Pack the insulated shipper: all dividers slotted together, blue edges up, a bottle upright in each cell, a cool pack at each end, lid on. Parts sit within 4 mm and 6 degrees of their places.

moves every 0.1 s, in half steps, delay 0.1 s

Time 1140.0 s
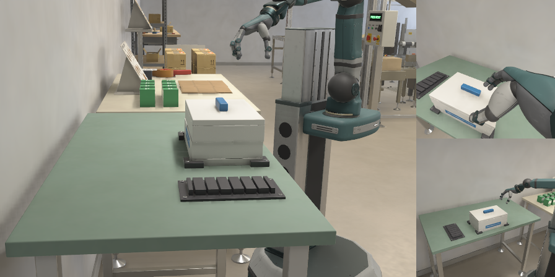C515 R535531612504586449401497487070t515504625i521589625m504590625e628483703

hold
hold
hold
hold
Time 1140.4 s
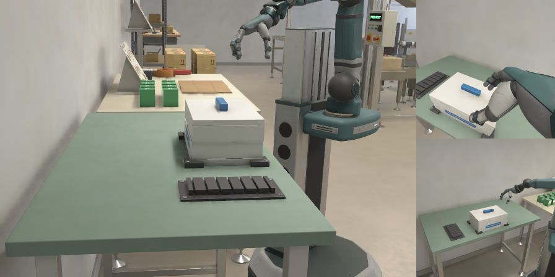C515 R535531612504586449401497487070t515504625i521589625m504590625e628483703

hold
hold
hold
hold
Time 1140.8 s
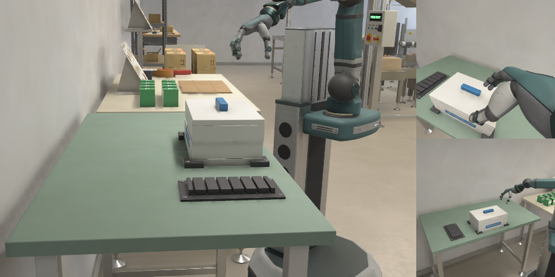C515 R535531612504586449401497487070t515504625i521589625m504590625e628483703

done
